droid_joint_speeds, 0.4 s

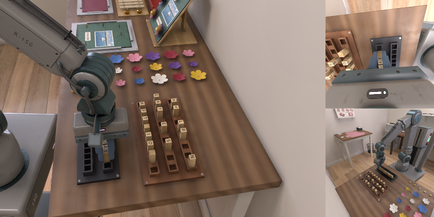R joints 16 -2 8 132 0 50 -109, 373 -42 48, 1 -1 -100, -98 -19 0, 13. Torso joints 316. Camera 495 -490 611, 1 73 -68, 100 1 3

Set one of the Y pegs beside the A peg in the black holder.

[0.00, 0.02, 0.00, 0.02, 0.00, -0.04, 0.01, 1.00, 0.000]
